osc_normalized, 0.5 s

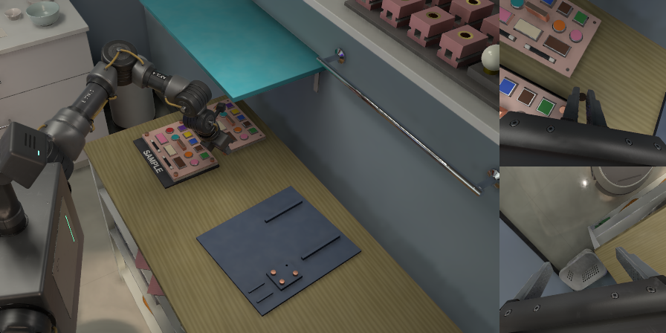R 417 -451 257, 0 0 -100, 0 100 0, 110. L 536 539 69, 37 30 -88, 64 -77 0, 13. Base. Camera 421 -803 1289, 10 71 -69, 99 -14 0

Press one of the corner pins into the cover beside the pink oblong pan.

[0.000, 0.000, 0.000, 0.000, 0.000, 0.000, -1.00, -0.197, 0.727, -0.030, 0.003, 0.005, -0.017, 1.00, 0.000, 0.000, 0.000]
